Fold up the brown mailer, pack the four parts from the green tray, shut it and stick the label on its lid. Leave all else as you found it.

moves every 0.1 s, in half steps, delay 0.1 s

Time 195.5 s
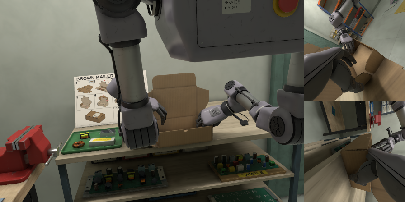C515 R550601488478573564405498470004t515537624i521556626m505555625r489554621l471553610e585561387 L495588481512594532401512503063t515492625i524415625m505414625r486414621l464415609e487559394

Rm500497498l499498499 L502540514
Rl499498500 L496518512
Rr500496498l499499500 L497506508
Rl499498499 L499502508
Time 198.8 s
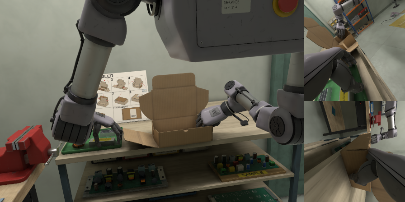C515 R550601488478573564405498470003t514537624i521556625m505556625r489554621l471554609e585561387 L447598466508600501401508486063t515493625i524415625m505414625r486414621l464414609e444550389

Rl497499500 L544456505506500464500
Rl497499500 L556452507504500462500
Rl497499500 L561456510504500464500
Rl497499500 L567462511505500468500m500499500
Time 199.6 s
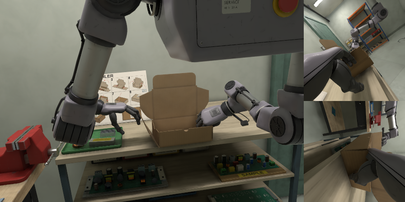C515 R550601488478573564405498470003t515537624i521556625m505555625r489554621l470554609e586561387 L471584470548587507413548488063t515492625i524415625m505415625r486414621l464414609e445551389

hold
hold
Lm500498500
hold
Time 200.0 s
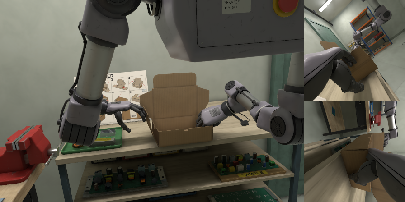C515 R550601488478573564405498470003t515537624i521556625m505555625r489554621l470554609e586561387 L476582472552585508416553488063t515492625i524415625m505414625r486414621l464414609e447552390

hold
hold
L499502496
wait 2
Lm500499501
hold
L516498501501500496500t500502500i500497500m500497500r500498500l499497500
L541494507502500490500m500496500
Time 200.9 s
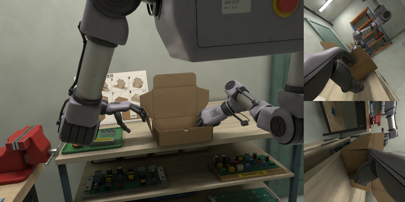C515 R550601488478573564405498469003t515537624i521556625m505555625r489554621l470554609e586561387 L475583471552585508416553488063t515492625i524415625m505414626r486414621l464414609e447552390

L561496512502500488500
L561500514501500492500m500497500
Ri498478490m500494498r500493496l500499500 L555510513501500496500
L553520512501500496500
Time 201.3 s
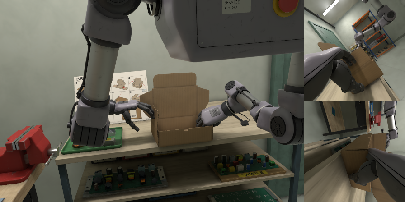C515 R550601488478573564405498469003t515537624i521556625m505555625r489554621l470554609e586561387 L486582474558581508420558489067t515494625i524412625m505412626r486412621l463411609e454554392

L549530510t500499500i500501500m500499500r500501500l500501500
L543536507i500501500
Ri498479490r500495497l500499500 L534536503499500506500m500500501l500502500
L522530502498500514500l500501500
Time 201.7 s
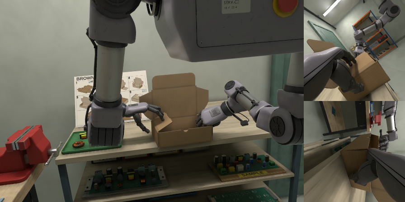C515 R550601488478573565405498470003t515537624i521555625m505555626r489554621l471554609e585561386 L496587477560580509421560489066t515494625i524413625m505413625r486412621l463412609e464556395

L514524500497500522500t500497500i500504500m500504500r500504500l501503500
L510518500495500530500i500502500m500501500l501503500
Rl500497499 L508514501495500532500t500493500i500504500m500501500r501506500l501505500
L506514503495500532500t500493500i500504500m500502500
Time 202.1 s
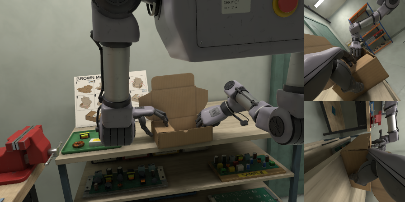C515 R550601488479573565405498470003t515537624i521555625m505555626r489554620l470554609e585561386 L499592477548587507413549488062t515492625i524415625m505414625r486415621l464416609e472557396

L502514502495500530500t500494500i500505500m500503500r500505500l501504500
L502516500495500530500t500495499i500505500m500504499r500504500l501504500
L500520500496500528500t500495499i500506500m500504499r500505500l501504500
L498526500496500526500t500495500i500506500m500504500r500504500l501504500
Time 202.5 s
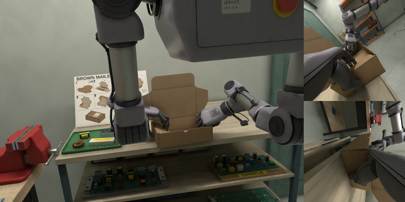C515 R550601488479573565405499470003t515537624i521555625m505555626r489554620l471554609e585561386 L499595478528596504405529487052t515485624i524418625m505417625r486421621l465421609e481557398

L496532499498500524500t500496500i500506500m500504500r500504500l501504500
L496532499498502522500t500497500m500504500r500504500
L496524497497502516500t500496500i500505500m500504500r500504500l501503500
L496512499499502508500i500505500m500503500r500504500l501503500
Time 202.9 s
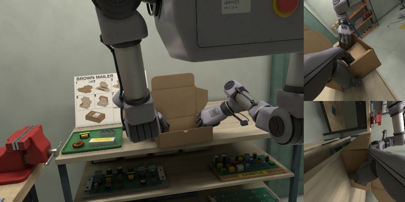C515 R550601488479573565405499470003t515537624i521556625m505555626r489554620l471554609e585561386 L497601478512599502402512487042t516479624i523423625m505422625r487426621l466426609e488557400

L496504497500502500500t500496499i500505499m500503500r500503500l501504500
L496500499501504494500t500495499i499506499m500504500r500504500l501504500
L494498499502504488500t500494499i499506500m500504500
L490498498501502482500t500494499i499506500m500503500r500503500
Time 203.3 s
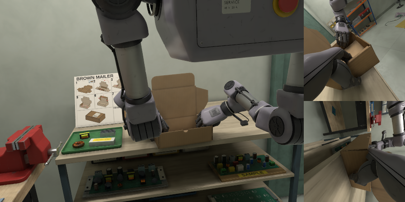C515 R550601488479573565405499470003t515537624i521556626m505555626r489554620l471554609e585561386 L497602478512599502401512489032t516474623i523428625m505427625r487430621l467430609e487556401

L488500496502500478500t500493499i499507499m500503500r500503500l500502500
L486500496502498476500t500493498i499509498m500504499r500502500l501503500
L486500496504500476500t501493498i499510498m500505499
L484500497504500476500t501493498i499511498m500505499r500504499l501503500
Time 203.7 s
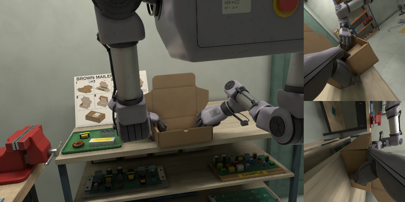C515 R550601488478573565405498470003t515537624i521556626m505555626r489554620l471553609e585561386 L496602478527596503404527490025t515469622i523429625m505429625r487431622l468433609e478557400

L484500497502500476500t501493499i499512498m500506499l500501500
L482502497502498474500t501492498i499514497r500505499l500502500
L484500497512498488500t501491498i499515496m500507498
L491498494530494513500t501490497m500507498r500505499l500503499
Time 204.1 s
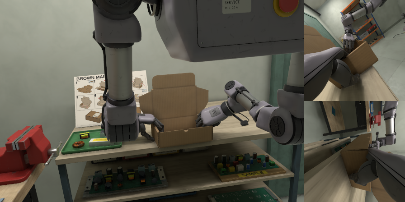C515 R550601488478573564405498470003t515537624i521556626m505556626r489555620l471554609e585561387 L495602478542591505410542491021t516467622i522430626m505431625r487432622l468432610e472556399

Rr500495498l500497499 L497496493544492531500t500489497i499514496l500503499
L499496492547492538500t500488496i499515496r500505498
L499498492548492540500t500488496i499515496m500507498r500505498l500501500
L499500492548492540500t500487496i499516496
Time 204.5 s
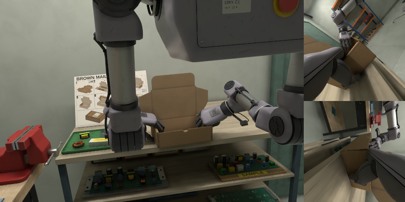C515 R550601488478573565405498470003t514537624i521556626m505556626r489555621l471554609e585561386 L495602478524592529404527496019t517465622i522431625m505432625r488434622l468435609e479560388

L499500494539492535500t500487495i499517495m500507497
L496500497521496520500t500486495i499518495r500502500
L494500499t500485494
Lt500484494i499518495l500501500
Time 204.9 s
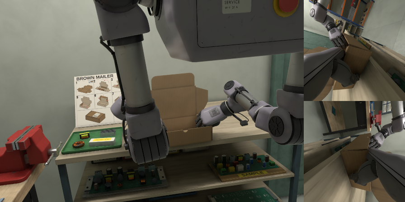C515 R550601488479573565405498470003t514537624i521556626m505555626r489555621l471554609e584561386 L495601478504585552400507496017t516464622i522432625m505434625r488437620l468435609e492561378

Lt500484493m500506498r500502500
Lt501481492i498520494m500508498r500503500
L494500499502500502500t501480492i498521494m500509498l500501500
L494500497506500503500t501479491m500509497r500503499
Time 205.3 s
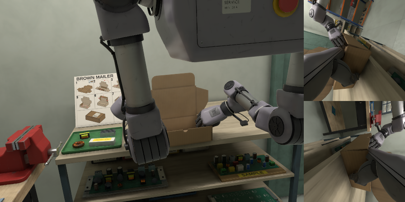C515 R550601488479573565404498470003t515537624i521556626m505555626r489555621l471554609e584561386 L495601478504585553400507496014t516463622i522433625m505435624r488438621l468436609e492561378

L496498497510498504500t502477490i498520494m500508497r500504499
L499498496510500502500t503477489i499517494m500507498l500501500
L500496498508500501500t503477489i499517494m500507498r500502500
Rt507535482l499498499 L498498498506500501500t503475487i499518493m500508497r500502500
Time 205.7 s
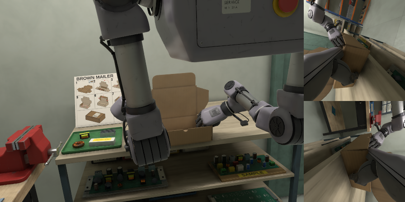C515 R550601488478573565405498470003t515537624i521556626m505555626r489554621l471553609e585561386 L494601478502582557400505496004t515459621i522441624m505441623r488441620l468436609e492561376

Lt503474487i498519493m500509497r500503499l500501500
Lt504473486i498520492
Rl499499500
Rt506533484m500495498r500496498l499499500 L498502498506500501500t503474487m500509496r500503499l500501500
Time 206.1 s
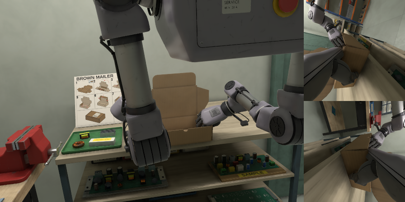C515 R550601488478573565405498470003t515537624i521556626m505555626r489554620l471553608e585561386 L494600478502582558400505496003t515459622i522441625m505441624r488441621l469438609e492561375

Rt506532485i498480491l499499500 L498508498516500503500t503475488i499519492
Rt505531485m500496498l499498499 L499512496523502506500t503476489i499518493
Rt504532484i499482492m500491495r500498500l499500500 L501514496527502506500t503477489
L500514498525500506500t502478490m500508497
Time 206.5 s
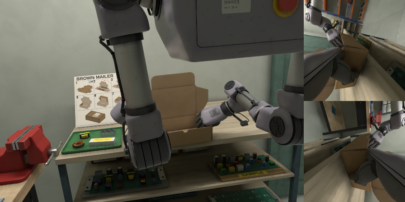C515 R550601487478572566405499470003t514537624i521555625m505555625r489554620l470554609e585561386 L494601477501576564400504497003t516459622i522440625m505441625r488441621l469438609e492561372

Rt505532485m500492496 L501516496520500503500t502476488i499517493
Rt505531485
hold
Lt501477489
R502514498494496499500t503519493i499489496m500495498r500498499 Lt501479490i499516494m500507497
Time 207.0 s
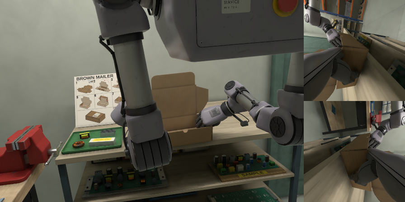C515 R550601487478572566404499471003t514537624i521556626m505555625r489555621l470555609e585560385 L494601478500574567400504496003t517459622i522440625m505441625r488441621l469438609e493560370

R502510498482496497500t500503499i500498499m500499499r500499500l500499500 Lt501481491i499515494r500502500
R502508500476498496500t500499500i500501500m500501500r500501500l500501500 Lt500482492i499515495m500506497
R504508501482498497500 Lt500483493i499514495
R503504496490500500500t501500500i500501500m500501500r500502500l500502500 L500516498512502504500
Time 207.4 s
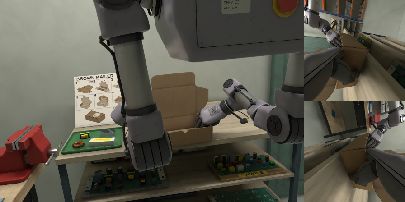C515 R550601487479578560405498470006t513535624i521557626m505556625r489555621l470555609e584561389 L494601478500574567400504496004t517459622i522440625m505441625r488441621l469438609e493561370

R503496494488504502500t500500499i500502500m500501500l500502500 L500514498504502503500t500484493
R501480494475506502500t500496500i500504500m500504500r500504500l499504500 L500510500498502500500
R499456496455506503500t501493500i501508500m500508500r499507500l499507500 L500508500492502499500
R501436496439508498500t501490500i501510500m500510500r499509500l498507500 L500504500492500499500
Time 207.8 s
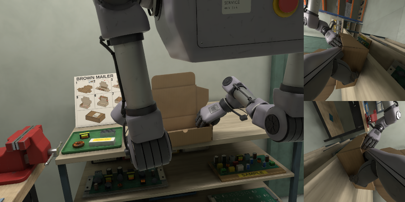C515 R550598486480585548404492473011t513533624i522560626m505559625r488559621l470558609e584561395 L494601478501577564400504497004t517459622i522440626m505441625r488442621l469438609e492561373

R507412495429510489500t501490500i501510500m500511500r499510500l498509501
R522402500435512492500t501500500i500500499m500501500r500502500l499503500
R551414520455514513500t501500500i500500499m500501500r500502500l499504500 Li499513495m500505498
R579438537477516533500t500498500i500503500m500503500r500504500l499506500 L504502501
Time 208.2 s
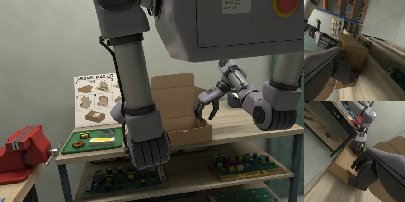C515 R552583484485598511402487484030t515524624i522569625m505569625r487568621l468567610e584559409 L493601477501579562400504496004t517460622i522440626m505441625r488442621l469439609e492561373

R594444543483516544500t500492500i501508500m500508500r499509500l498509500 L506502499500500500500
R577450539487514541500t500490500i501510500m500510500r499511500l498511500 L502502500
R541472523492510523500t500489500i501511500m500511500r499511500l498511500
Rt500489500i501511500m500511500r499511500l498510500
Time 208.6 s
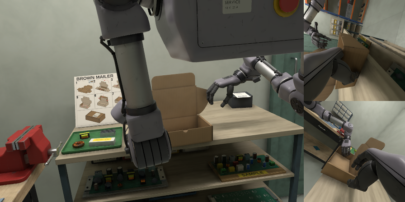C515 R567571492462593500407462497040t515519624i523574625m505575625r487575622l466575609e620552418 L494601478502579561400505497004t517460622i522441625m505441625r488442621l469439609e492561373

Rl499505500
R500502500t500495500l499503500
hold
hold
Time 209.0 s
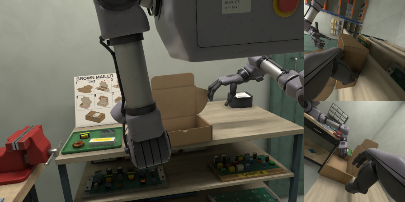C515 R569570493459591500409459500061t515509624i524585625m505585625r486586622l464584610e623551418 L494601477501579561400504496004t517460622i522440625m505441625r488442621l469439609e492561373

R500500502l500501500
hold
Lt502484493
hold
Rl500501499
hold
Rl500501500 B507498494
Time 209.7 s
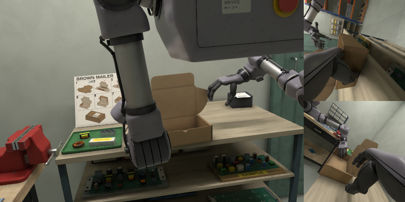C515 R569570493459591500409459500062t515508624i524585625m505586625r486586621l464585610e623551418 L494602477501579561400504496004t517460622i522441625m505441625r488442621l469439609e492561373

B521495482
R501498506 B536491469
B547488461
B550487458
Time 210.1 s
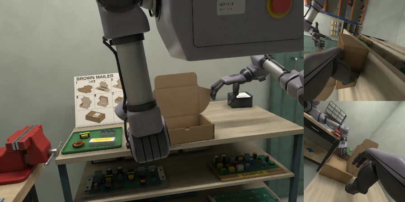C515 R574570499459591502409459504062t515508624i524585625m505586625r486586621l464586610e626551422 L499602486504579561400504501004t517460622i522441625m505441625r488442621l469439609e493561383

B545489462
R500502498 B531493473
B515497487
Rl500501499
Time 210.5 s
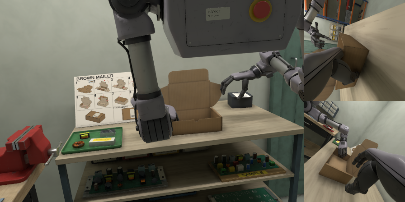C515 R590569514459591506410459514062t515508624i524585625m505586625r486586621l464586610e632551432 L514601510510579561401504512004t517460622i522441625m505441625r488442621l469439609e497561407

hold
Rl500500499
hold
Rl500500501
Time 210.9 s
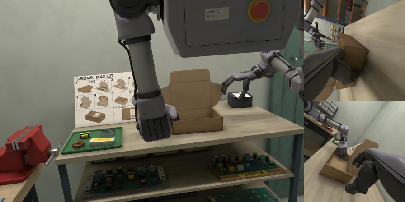C515 R591570514459591506410459514062t515508624i524585625m505586625r486586621l464586609e632551432 L514602510511579560401504512004t517460622i522441625m505441625r488442621l469439609e497561408

Rl500500501
hold
hold
L486500502500500500500
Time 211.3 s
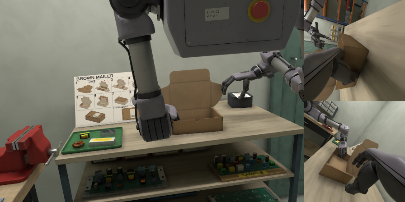C515 R591570514459591506410459514062t515508624i524585625m505586625r486586621l464586610e632551432 L514602510511579560401504512004t517460622i522441625m505441625r488442621l469439609e497561408

L468500508
L440500514
L420500520502502500500
L402500524
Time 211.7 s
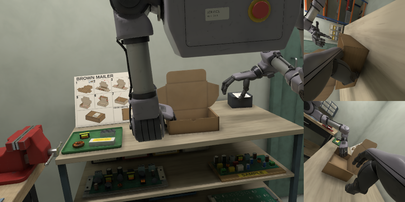C515 R591570514459591506410459514062t515508624i524585625m505586625r486586621l464586610e632551432 L508602512510579560401504512004t517460622i522441625m505441625r488442621l469439609e489561409

L390500526
L386500528502502500500
L388500526502504500500
L396500526
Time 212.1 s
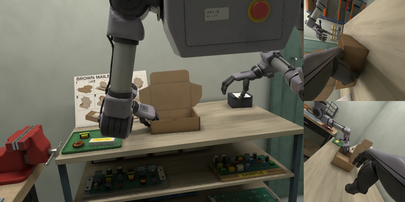C515 R590570514459591506410459514062t515508624i524585625m505586625r486586621l464586610e632551432 L487602517511579560401504513004t517460622i522441625m505441625r488442621l469439609e464558414

L408500522
L434502516
L456500510500502500500t501487495i499509497m500503499
L478500504t500496498i500503499m500501499r500501500
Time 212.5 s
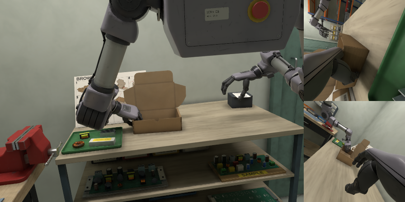C515 R590570514459591506410459514062t515508624i524585625m505586625r486586621l464586610e632551432 L468601521512579560401504514004t517460622i522441625m505441625r488442621l469439609e449551420

L494500502498500500500t500501500i500499500m500499500r500499500
L500500500l500499500
L502498500i500499500m500499500r500499500l500498500
L502488498494496498500t500501500m500499500r500498500
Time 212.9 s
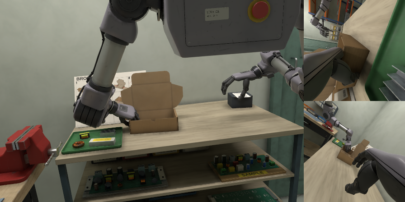C515 R591570514459591506410459514062t515508624i524585625m505586625r486586621l464586610e632551432 L465601522512580559401505514007t517462623i522439626m505440625r488441621l469438609e447550421

L502476498484492494500t500503500i500497500m500497500r500497500l499496500
L502460496464490492500t499509501i501494500m500494500r499492500l499493500
L500444496444492492500t499513501i501491500m500490500r499490500l498490500
L496418492430490496500t499513501i501491500m500491500r499490500l498491500
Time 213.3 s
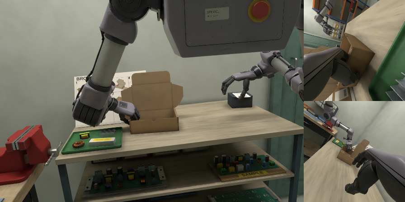C515 R591570514459591506410459514062t515508624i524585625m505586625r486586621l464586610e632551432 L465596520513589544401511508017t517467623i522435626m505436625r488436621l468432609e446548427

L492406490430488502500t499509501l499495500
L492432492452492506500m500497500l500499500
L496474496
hold
